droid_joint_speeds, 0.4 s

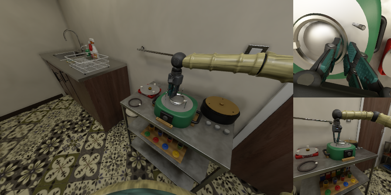R joints 118 35 70 101 111 83 -74, 734 -90 133, 0 0 -100, 71 71 0, 19. Torso joints 466. Camera 137 12 529, 79 11 -60, 14 -99 0

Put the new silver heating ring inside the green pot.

[-0.02, 0.01, -0.02, 0.02, -0.02, -0.03, 0.01, 1.00, 0.000]
